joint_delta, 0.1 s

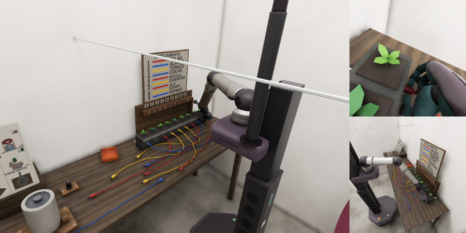R joints 27 87 -7 54 113 -23 -48, 615 -411 35, 27 -2 -96, -5 -100 1, 7, tips 17 31 106, 18 62 108, 6 45 63, -10 43 56, -22 42 51. Torso joints 830. Base. Camera -372 907 834, 65 -63 -43, -69 -72 3

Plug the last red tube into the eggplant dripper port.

R498483496521496504506503t500498500i500503499m500499506r500498504l500498504 B500500500
